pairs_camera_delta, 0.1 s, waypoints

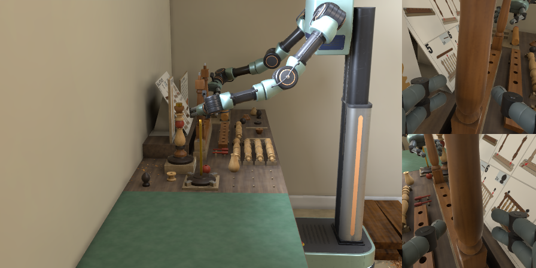R 32 -204 2561, -39 58 -72, -90 -10 41, 51, tips 0 -35 145, 12 33 147, -12 34 146. L -1 -97 2169, -23 11 97, 97 -9 24, 51, tips 0 35 145, 12 -34 147, -12 -34 147. Base. Camera 681, -1 -96 -26

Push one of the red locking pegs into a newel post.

R: position x=+6 y=-6 z=+9 rotation rx=+0.5 ry=-0.1 rz=+0.4 grip=+1 thumb thumb_x=+0 thumb_y=+0 thumb_z=+0 index index_x=+0 index_y=+0 index_z=+0 middle middle_x=+0 middle_y=+0 middle_z=+0 | L: position x=+3 y=-2 z=-11 rotation rx=+0.3 ry=+0.2 rz=-0.3 grip=+1 thumb thumb_x=+0 thumb_y=+0 thumb_z=+0 index index_x=+0 index_y=+0 index_z=+0 middle middle_x=+0 middle_y=+0 middle_z=+0 | base forward=+0 left=+0 turn_left=+0.0
